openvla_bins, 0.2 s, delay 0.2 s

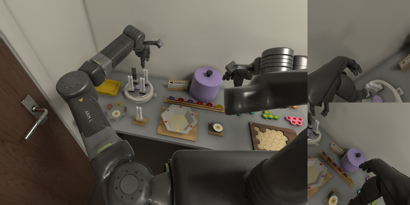R 295 -56 652, -3 63 77, 0 -77 63, 96, tips 15 -12 123, 21 106 124, 4 106 125, -13 107 122, -28 104 102. L -47 -209 871, -2 63 78, -20 76 -62, 44, tips 15 -17 124, 24 -76 126, 6 -76 125, -10 -40 66, -21 -39 60. Base. Camera 741, 3 -63 -78

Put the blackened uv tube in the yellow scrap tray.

128 128 128 128 128 128 255 128 128 128 128 128 128 128 128 128 128 128 128 128 128 128 117 131 134 128 128 128 117 128 128 128 128 128 128 128 128 128 128 128 128 128 128 128 128 128 128
